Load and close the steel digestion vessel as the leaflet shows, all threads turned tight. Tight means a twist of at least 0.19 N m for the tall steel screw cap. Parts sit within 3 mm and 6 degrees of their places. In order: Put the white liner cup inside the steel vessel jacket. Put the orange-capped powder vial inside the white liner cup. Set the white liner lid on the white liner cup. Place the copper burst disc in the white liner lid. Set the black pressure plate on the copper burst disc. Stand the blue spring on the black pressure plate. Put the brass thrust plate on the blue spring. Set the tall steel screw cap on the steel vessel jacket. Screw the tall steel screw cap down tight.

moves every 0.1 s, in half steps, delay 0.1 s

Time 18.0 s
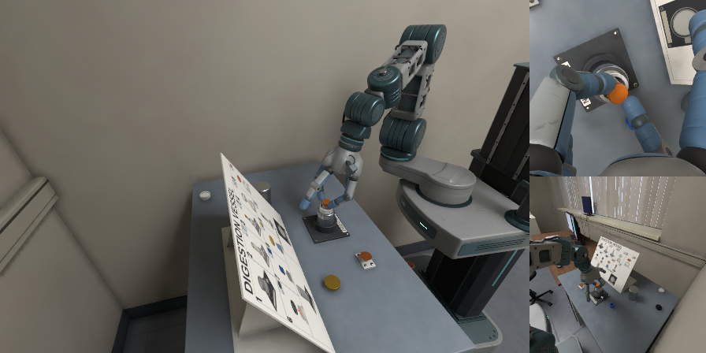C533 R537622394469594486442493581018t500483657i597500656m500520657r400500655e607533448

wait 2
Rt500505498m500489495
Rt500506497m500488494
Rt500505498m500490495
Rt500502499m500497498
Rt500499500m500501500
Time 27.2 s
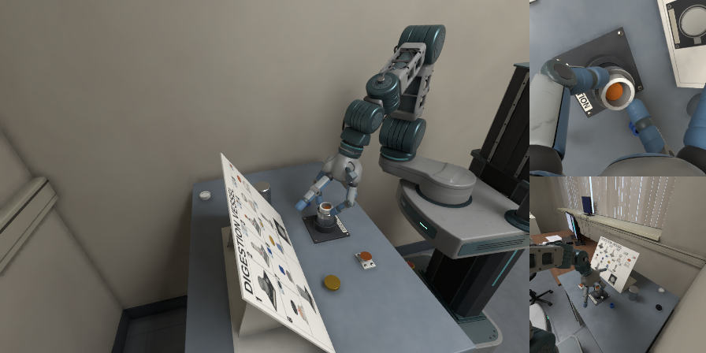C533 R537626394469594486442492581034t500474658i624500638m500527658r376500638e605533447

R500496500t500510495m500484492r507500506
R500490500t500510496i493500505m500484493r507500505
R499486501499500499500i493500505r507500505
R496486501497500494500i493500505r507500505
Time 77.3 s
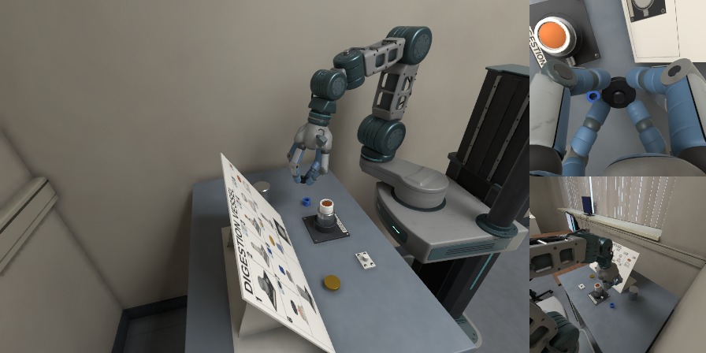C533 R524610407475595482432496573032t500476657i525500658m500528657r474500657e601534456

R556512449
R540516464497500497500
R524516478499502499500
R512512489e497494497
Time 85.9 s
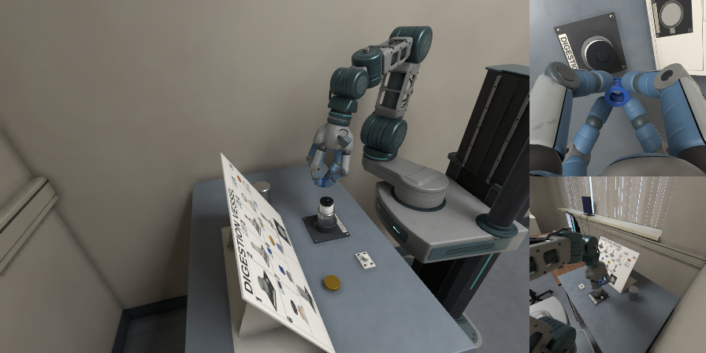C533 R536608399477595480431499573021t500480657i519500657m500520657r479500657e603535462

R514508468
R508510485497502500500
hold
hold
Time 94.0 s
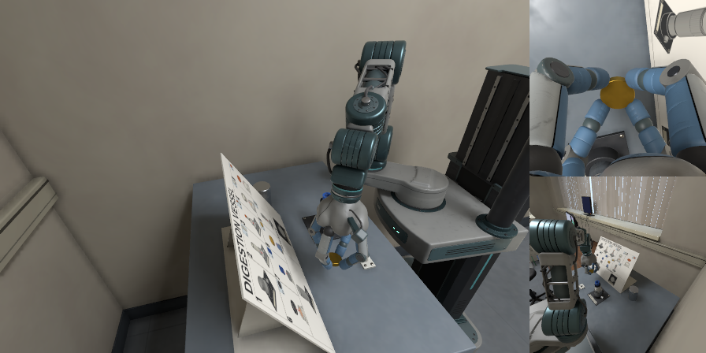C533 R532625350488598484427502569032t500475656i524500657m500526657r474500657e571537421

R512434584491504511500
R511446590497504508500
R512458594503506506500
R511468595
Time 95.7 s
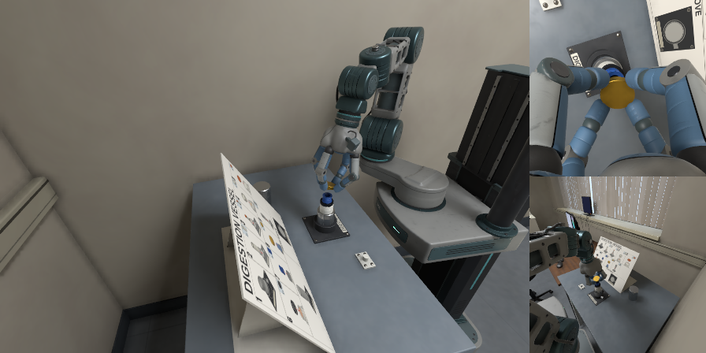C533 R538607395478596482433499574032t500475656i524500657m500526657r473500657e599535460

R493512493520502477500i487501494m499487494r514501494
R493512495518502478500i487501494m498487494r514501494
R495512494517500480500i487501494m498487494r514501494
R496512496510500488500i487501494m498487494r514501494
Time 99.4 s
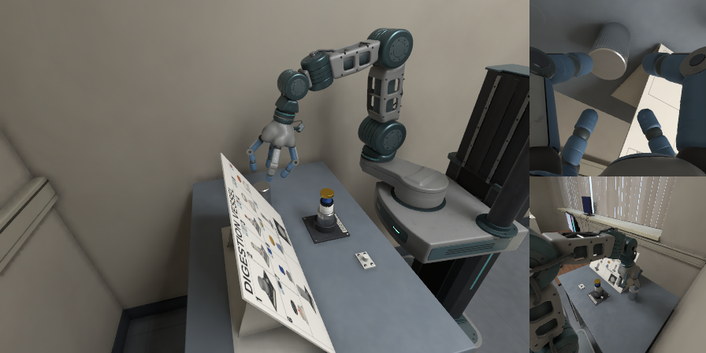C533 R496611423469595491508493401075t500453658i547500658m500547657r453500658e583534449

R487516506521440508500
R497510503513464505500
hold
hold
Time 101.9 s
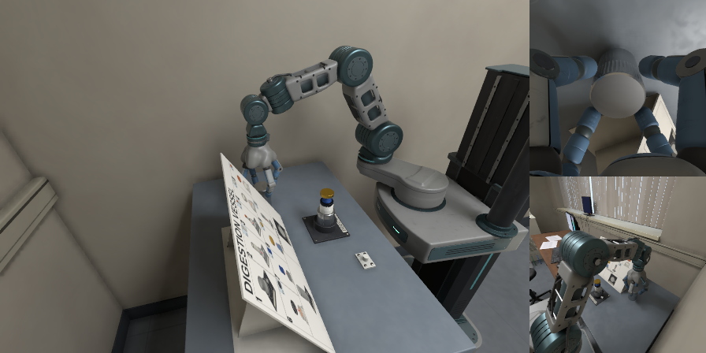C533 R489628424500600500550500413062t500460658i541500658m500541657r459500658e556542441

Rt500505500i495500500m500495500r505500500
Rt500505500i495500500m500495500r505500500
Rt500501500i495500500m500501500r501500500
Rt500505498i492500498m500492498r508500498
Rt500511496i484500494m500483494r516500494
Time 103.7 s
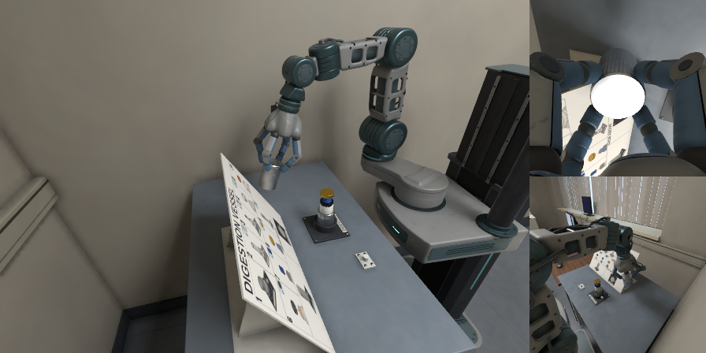C533 R504598415470595488588523460053t500465657i535500658m500536657r464500657e590533451

R585452447507458499500
R586462446509458495500
R583472446510458491500
R575482448514460482500
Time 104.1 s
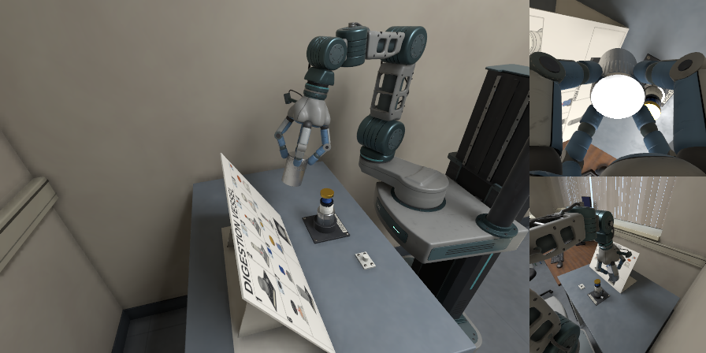C533 R522590403476596486597523490053t500465657i535500658m500536657r464500657e596534455

R566490454518462478500
R553500460520464477500
R544504468520466477500
R528508480516470482500
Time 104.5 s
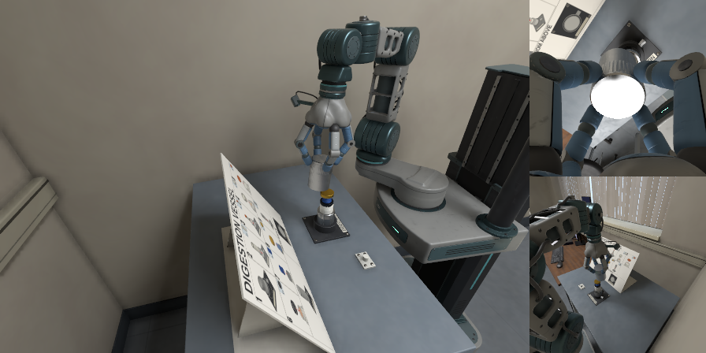C533 R534590396492599493598509516053t500465657i535500658m500536657r464500657e591534452

R513510488510474488500
R506506495506484495500
hold
R500498500501500499500
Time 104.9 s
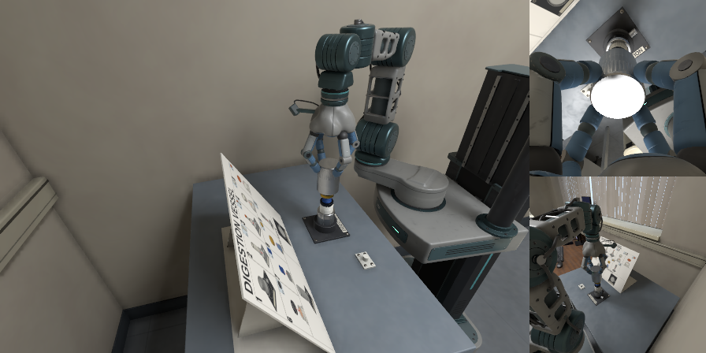C533 R537592394500600500595500532053t500465657i535500658m500536657r464500657e586533447

hold
R500496500
R503498500
R501504501
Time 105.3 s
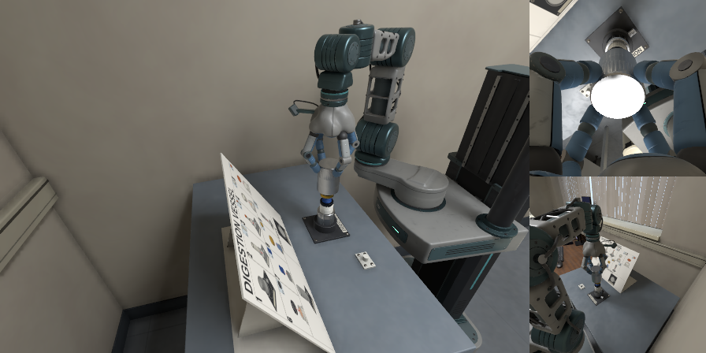C533 R537592394500600500595500531053t500465657i535500658m500536657r464500657e586533446

R499514501
R499528501
R500542500
R501550501
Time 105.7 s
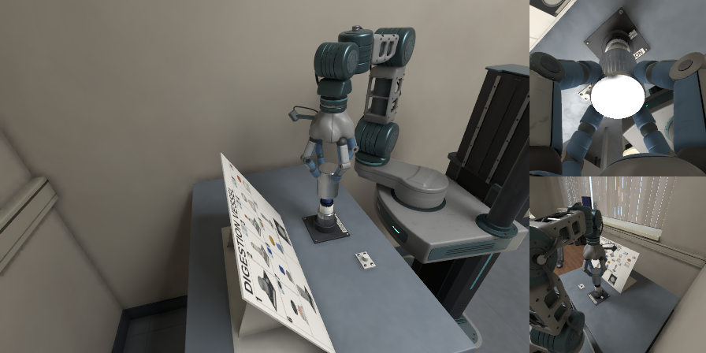C533 R537598394500600500595500532053t500465657i535500658m500536657r464500657e586533447

R501552501
R500544500
R500532500
R500520500
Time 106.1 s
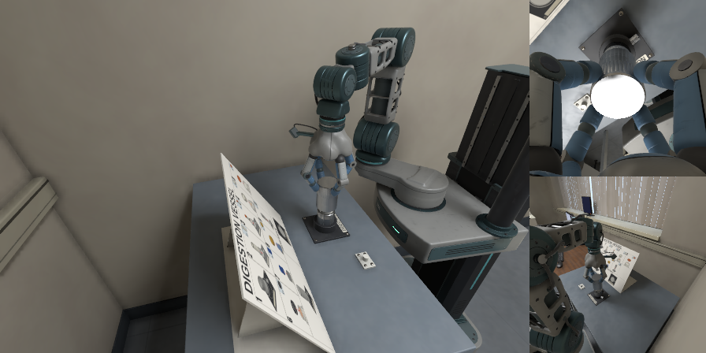C533 R536608394500600500595500531053t500465657i535500658m500536657r464500657e586533446

R501510501
R501504499
R501502499
R500500500
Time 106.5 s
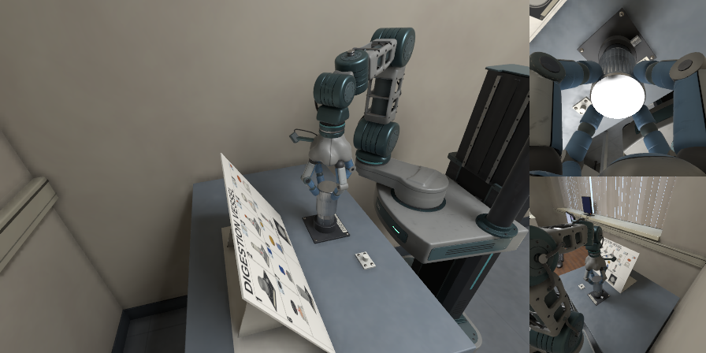C533 R537610394500600500595500531053t500465657i535500658m500536657r464500657e585533446

hold
R501498501
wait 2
R501498501500534500500t500512496i481501492m499481493r520501493
R501498501500570500500t500511496i482501493m499482493r518501493
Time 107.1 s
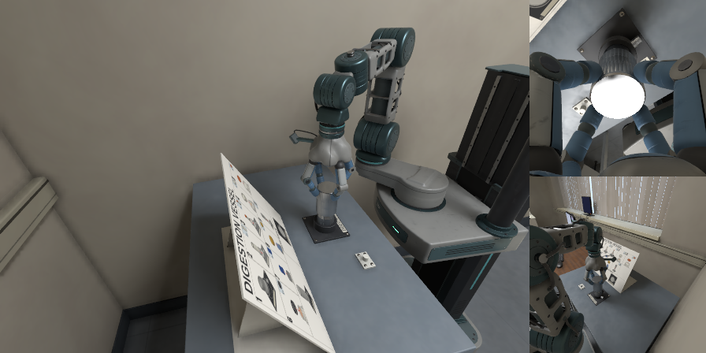C533 R537611394500600500596500529052t500465657i535500658m500536657r464500657e585533446

R501498501500594500500t500510497i483501494m499483494r517501494
R501498501500604500500i484501494m499484494r516501494
R500498500500610500500t500509497i485501494m499485494
R500498500500612500500m499485494
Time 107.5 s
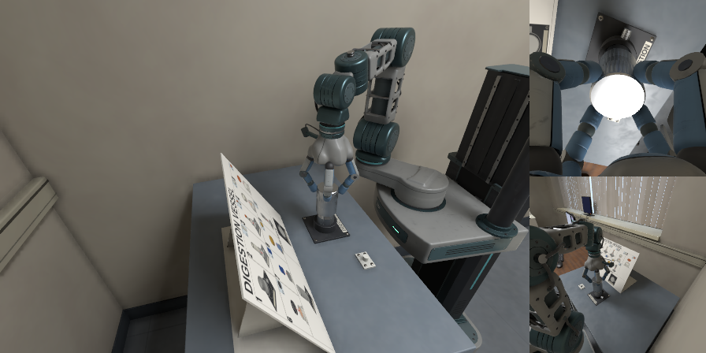C533 R537611394500600500592500460053t500465657i535500657m500536657r463500657e586533446

R500498500500614500500m499485495r515501495
R500498500500614500500i486501495m499485495
R500498500500612500500m499485495
R500498500500612500500m499486495
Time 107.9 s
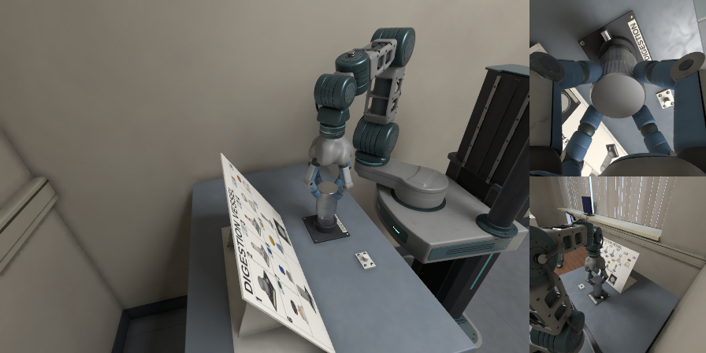C533 R537611394500600500531500405053t500465657i535500657m500537657r464500657e586533446

R500498500500612500500m499486496
R500498500500612500500m499486496
R500498500499614499500m499486495e506506495
R500498500499614499500t500508498m499485495
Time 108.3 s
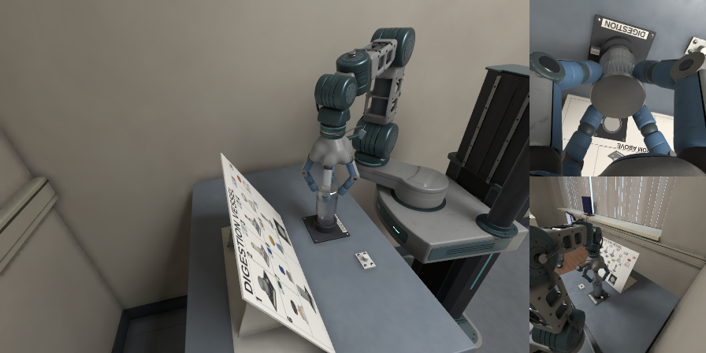C533 R537611394500600500451500413053t500465657i536500657m500537657r464500657e586534446

R500498500501612499500m499485495r514501495
R501498501500612500500i486501495m499486496r514501495
R500498500500612500500i486501495m499486495r514501495
R500498500500612500500i486501495m499486495r514501495
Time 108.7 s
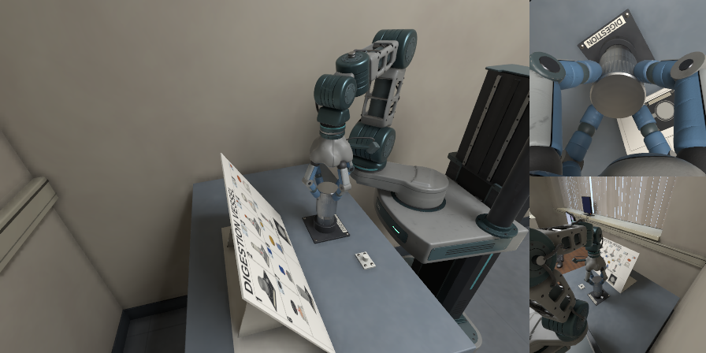C533 R537611394500600500405500468053t500464657i536500657m500537657r464500657e587534445

R500498500500612500500i486501495m499486495r514501495
R499498501500614500500i486501495m499486495r514501495e499498501
R499498501500614500500i486501495m499486495r514501495
R501498501499612501500i486501495m499486496r514501495
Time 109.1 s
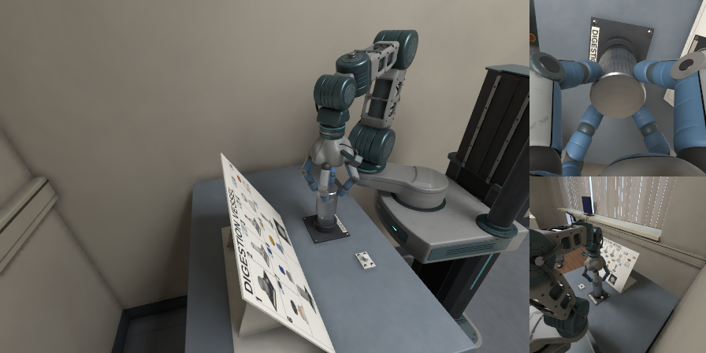C533 R537611394500600500413500549053t500464657i536500657m500536657r464500657e587534445

R501498501500612500500t500509497m499486496
R501498501500612500500m499486496
R499498501500612500500m499486495e499500501
R501498501500610500500m499486495
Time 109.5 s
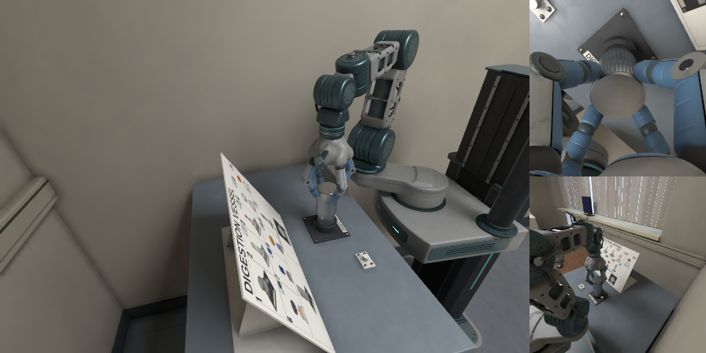C533 R537611394500600500488500599053t500465657i536500657m500537657r464500657e587535444

R501498501500600500500m499486495
R500498500500584500500m499486495
R501498501500550500500m499486495
Rm499486495
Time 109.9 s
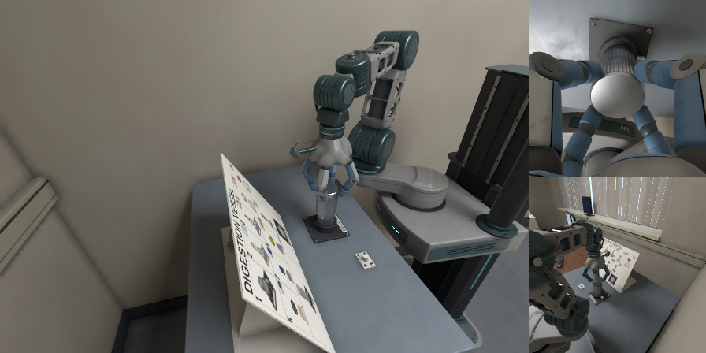C533 R537611394500600500552500585053t500464657i536500657m500536657r464500657e588535444

Rm499486495
Rm499486495
R500500500t500507498i489500497m499490497r511500497
R500500500500500500500t500502499i496500499m500496499r504500499
Rt500499500i501500500m500501500r499500500
Rt500497500i503500500m500503500r497500500
R501500501500494500500t500495500i505500500m500505500r495500500
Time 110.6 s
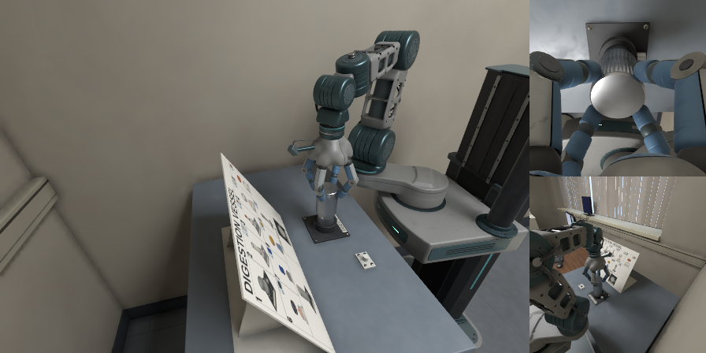C533 R537611394500600500555500583055t500463657i536500658m500537657r463500658e588535444

R501500501500464500500t500493500i506500500m500506500r494500500
R500500500500430500500t500495500m500504500r496500500
R499500499500404500500t500498500
R500500500500392500500i501500500
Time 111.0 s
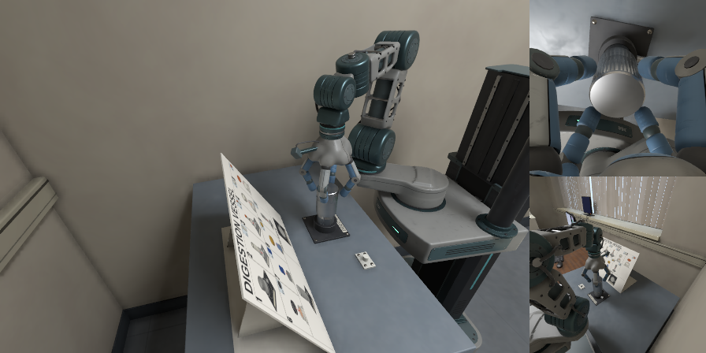C533 R537611394500600500531500595067t500457657i542500658m500543657r457500658e587535444

R500500500500388500500
R500500500500388500500
R500500500500388500500
R500500500500388500500
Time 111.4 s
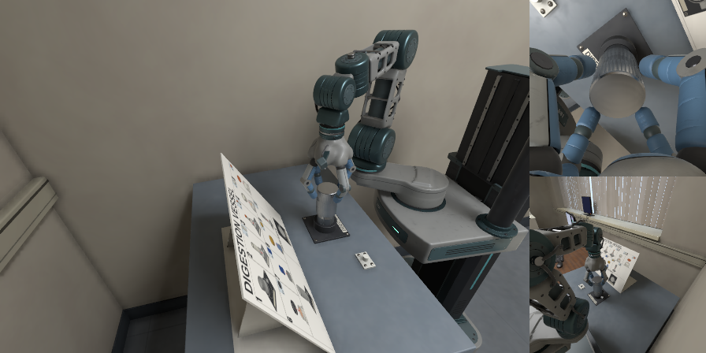C533 R537611394500600500444500583068t500457657i543500658m500543657r457500658e587535445

R500500500500388500500
R500500500500388500500
R500500500500388500500
R500500500500388500500
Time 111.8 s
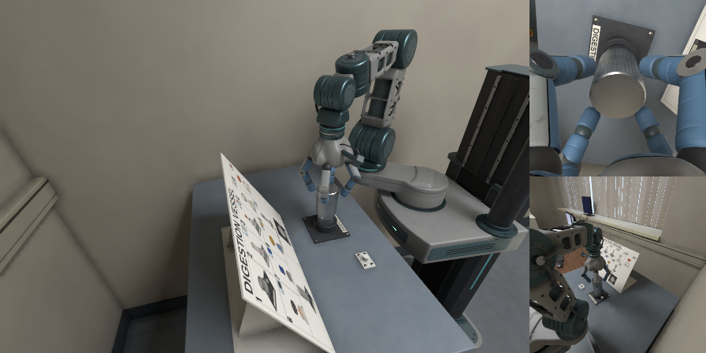C533 R537611394500600500401500514068t500457657i543500658m500543657r457500658e586534445

R500500500500388500500
R500498500500388500500
R500498500500388500500
R500500500500388500500
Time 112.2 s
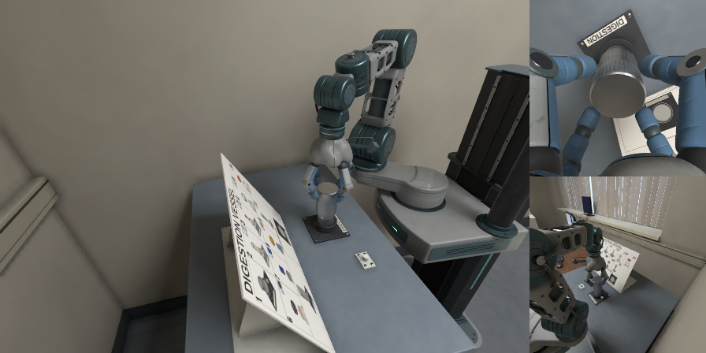C533 R537611394500600500423500436068t500457657i543500658m500543657r457500658e586534445

R500500500500388500500
R500500500500388500500
R500500500501388501500
R500500500501388501500
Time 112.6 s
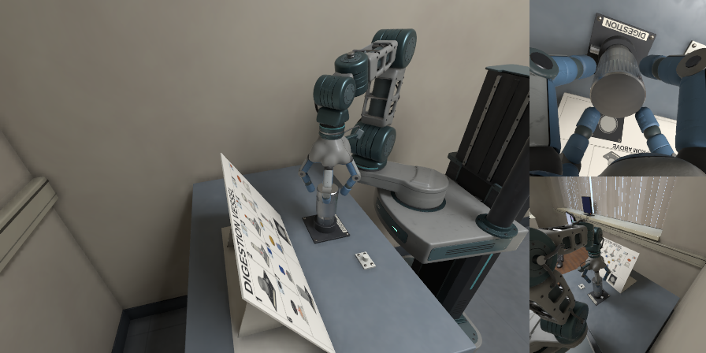C533 R537611394500600500496500400068t500457657i543500658m500543657r457500658e586534445

R500500500500388500500
R500500500500388500500
R500500500500388500500
R500500500500388500500
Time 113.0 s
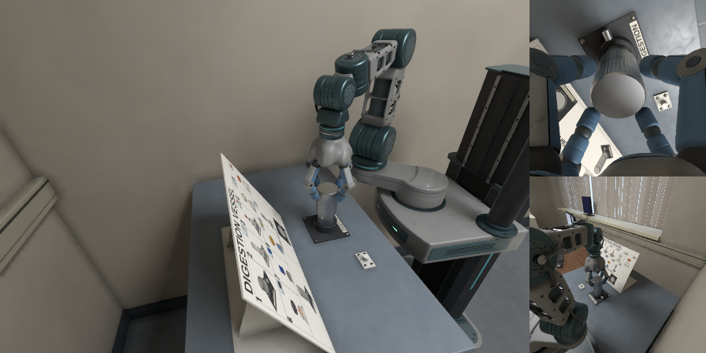C533 R537611394500600500571500430068t500457657i543500658m500543657r457500658e586534445

R500500500500388500500
R500500500500388500500
R500500500500398500500
R500500500499414501500
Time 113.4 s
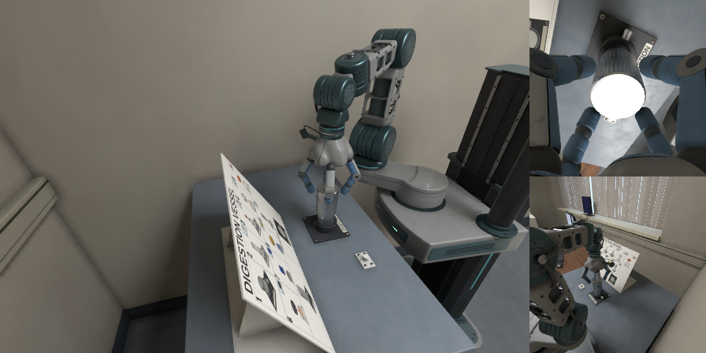C533 R537611394500600500600500495068t500457657i543500658m500543657r457500658e586534445

R500500500499448501500
R500500500500480500500
R500500500
hold
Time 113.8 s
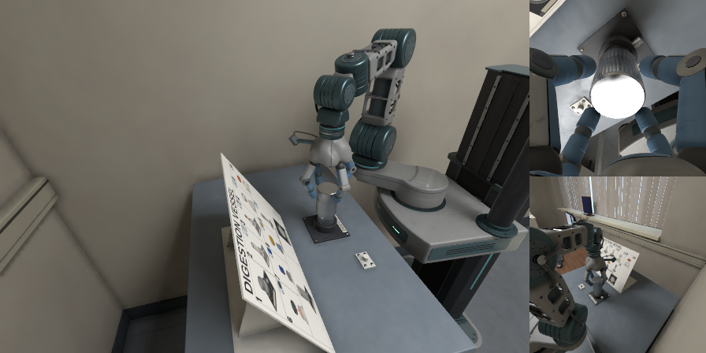C533 R537611394500600500593500536068t500457657i543500658m500543657r457500658e586534446

Rt500505500i495500500m500495500r505500500
hold
Rt500505500i495500500r505500500
Rt500505500i495500500m500495500r505500500
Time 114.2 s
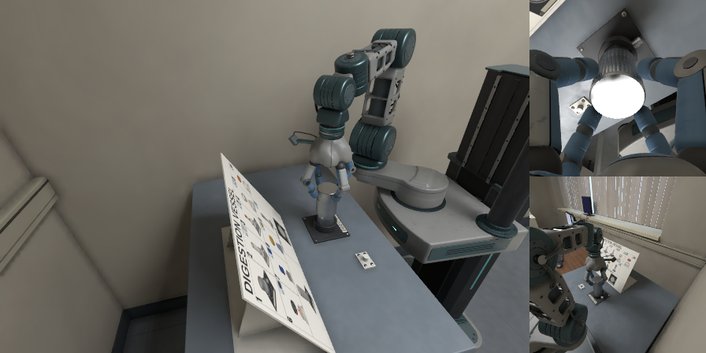C533 R537611394500600500593500536059t500461657i539500658m500539657r461500658e586534446

Rt500505500i495500500m500495500r505500500
Rt500501500i495500500r502500500
Rt500502499i496500499m500497499r504500499
Rt500506498i491500497m500491497r510500497
Rt500510497i486500495m500486495r515500495
Rt500510497i486500495r515500495
R500500500500506500500
R500500500500536500500
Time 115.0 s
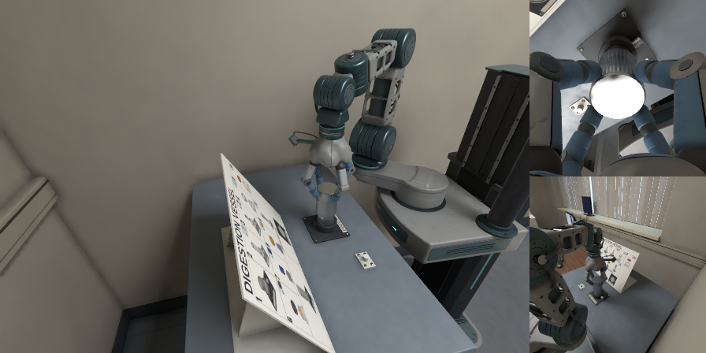C533 R537611394500600500594500535053t500464657i536500658m500536657r464500658e586534446

R500500500500572500500
R500500500500596500500
R500500500500608500500
R500500500500612500500
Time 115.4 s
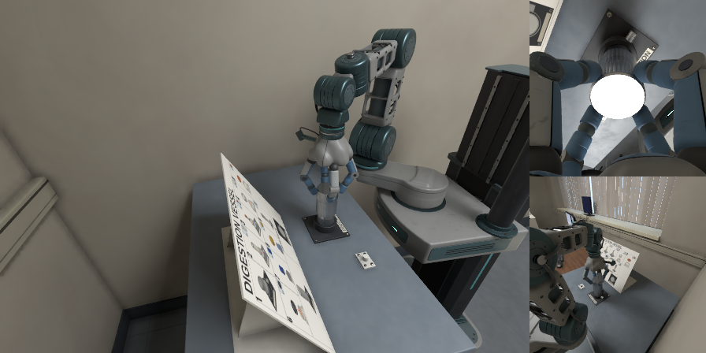C533 R537611394500600500600500491053t500464657i536500658m500536657r464500658e586534446

R500500500500612500500
R500500500500612500500e496496501
R500500500500612500500
R500500500500612500500
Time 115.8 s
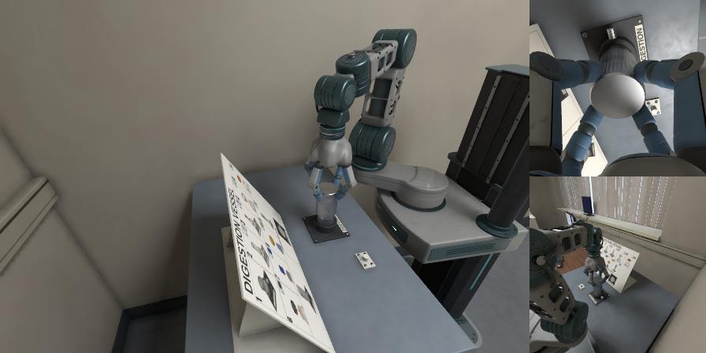C533 R537612394500600500552500415053t500464657i536500658m500536657r464500657e586534446

R500500500501614499500
R499500501500614500500
R499500501500612500500
R499500501499612499500
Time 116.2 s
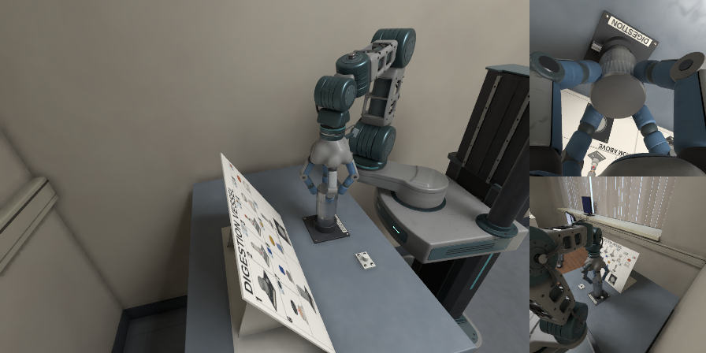C533 R537612394500600500471500404053t500464657i536500658m500536657r464500657e586534445

R499500501499612499500
R500500500500614500500
R500500500500614500500
R499500501500612500500
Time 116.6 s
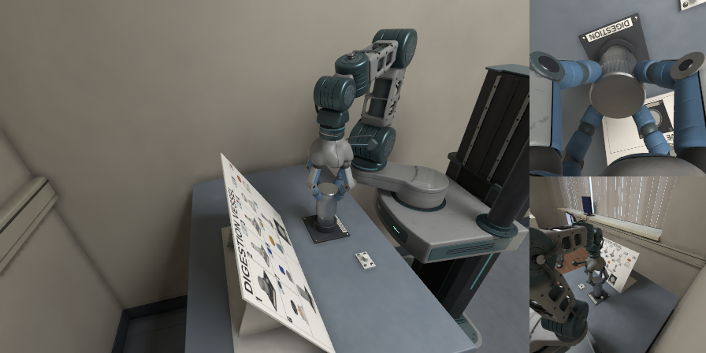C533 R537612394500600500410500457053t500464657i536500658m500536657r464500657e586534445

R499500501500612500500e497500503
R500500500500612500500
R501500501500612500500
R500500500500612500500
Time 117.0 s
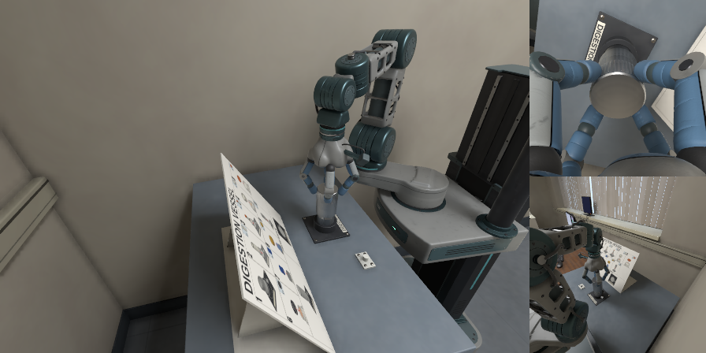C533 R537612394500600500407500537053t500464657i536500658m500536657r464500657e586534445

R501500501500614500500
R501500501500614500500
R500500500500612500500
R500500500500612500500
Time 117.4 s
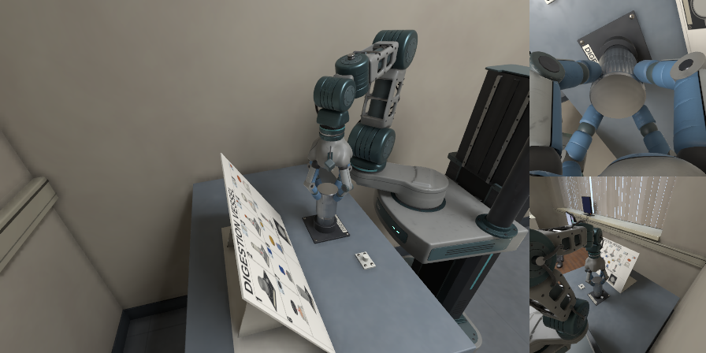C533 R537612394500600500466500594053t500464657i536500658m500536657r464500657e587535444

R501500501500610500500
R501500501500602500500e501500501
R500500500500588500500
R500500500500554500500
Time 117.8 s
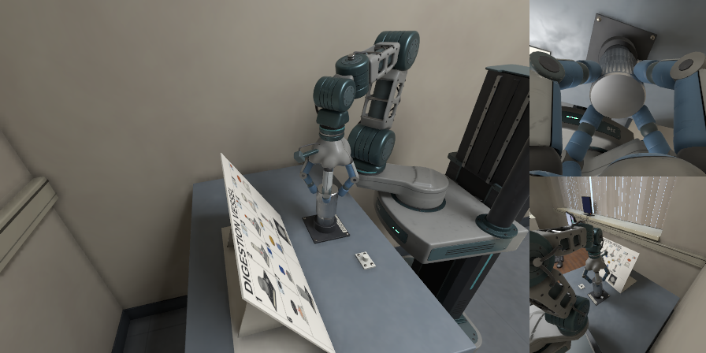C533 R537612394500600500542500591053t500464657i536500658m500536657r464500657e587535444

hold
hold
hold
R500500500500500500500t500504499i493500498m500493498r507500498
Rt500499500i499500500m500499500r499500500
